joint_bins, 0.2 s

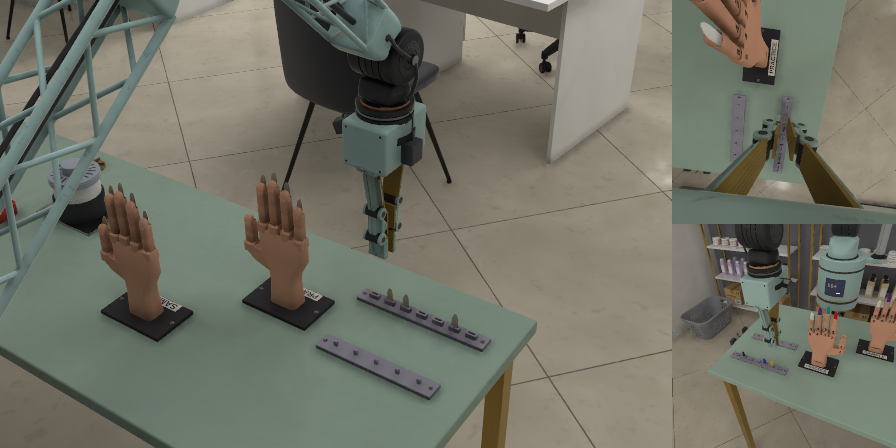R joints 3 46 89 1 46 -94, 885 -46 980, -2 1 -100, 100 0 -2, 13. Torso joints 166. Camera -165 -738 1869, 66 50 -56, 58 -81 -3

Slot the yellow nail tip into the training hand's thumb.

130 137 129 128 118 126 19 128
